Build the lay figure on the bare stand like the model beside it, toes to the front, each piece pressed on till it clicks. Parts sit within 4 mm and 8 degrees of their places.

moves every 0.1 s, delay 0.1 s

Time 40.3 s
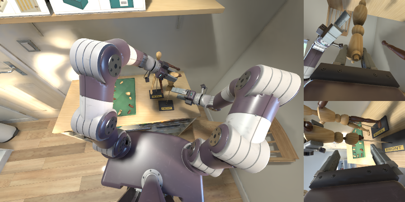C559 R536635346426537556551586510094e567549289 L532612358582557504493502600042e466540300

hold
hold
hold
L499501499
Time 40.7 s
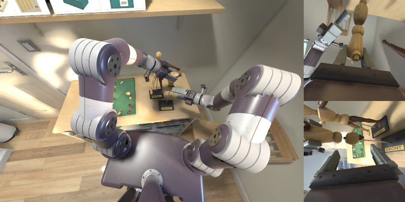C559 R536634346426537556551586510094e567549289 L532611358582557504493502600042e466540300

L500502499
L500503499500500499500
L500503499
L499503499
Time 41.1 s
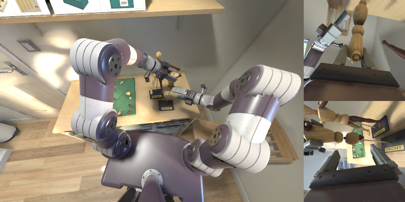C559 R536634346426537556551585510094e567549289 L533612358582557504493502600042e466540300

L499503499
L499505499
L499506499
L499507499
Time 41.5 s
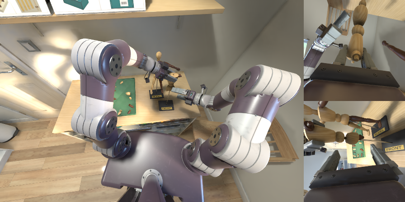C559 R536634346426537556551585510094e567550290 L533613358583555505493502600042e467540301

hold
hold
L500503499
L499500499
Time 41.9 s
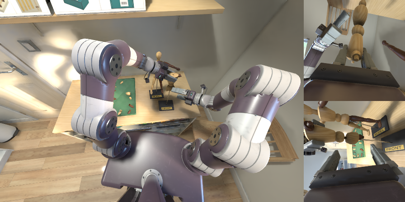C559 R536635346426537556551585510094e567550290 L533613358584555505493502600042e466541302

L499496499
L499493499
L499493498
L499496498
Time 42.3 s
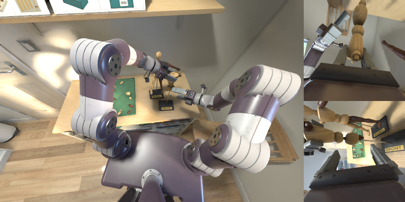C559 R536635346426537556551586510094e567549289 L532612358583556504493502600042e466540300

hold
hold
hold
L499501499
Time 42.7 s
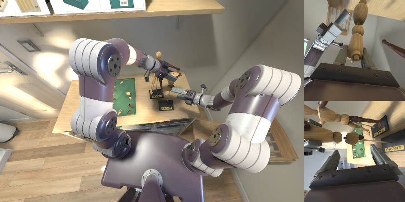C559 R536634346426537556551586510094e567549289 L532611358583556504493502600042e466540300

L499502499501500501500
L499503499
L499503499
L499504499
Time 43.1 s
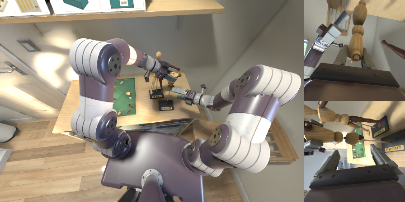C559 R536634346426537556551586510094e567549289 L532612358582557505493501600042e466540300

L499504499
L499505499
L499507499
hold
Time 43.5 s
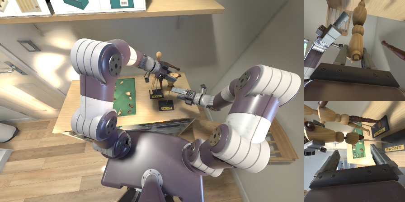C559 R536634346426537556551585510094e567550290 L532613358583556505493501600042e466540301

hold
hold
L500504499
L500500499
L500497499
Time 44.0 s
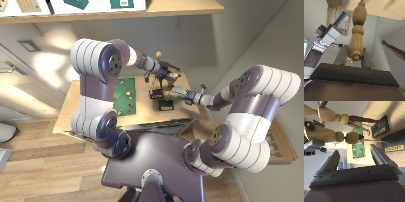C559 R536635346426537556551585510094e567550290 L532613358583556505493501600042e466540301

L499493499
hold
L499496498500500500500
hold
